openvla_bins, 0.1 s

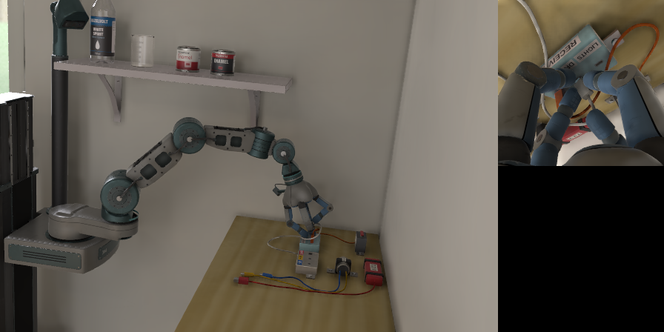R 193 197 1778, 34 93 16, 94 -32 -14, 23, tips 0 -21 158, 17 0 158, 0 21 124, -12 0 158. Base. Camera 678, 9 -96 -25

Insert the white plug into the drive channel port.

122 124 128 128 127 131 37 128 128 128 128 128 128 128 128 128 128 128 128 128 128 128
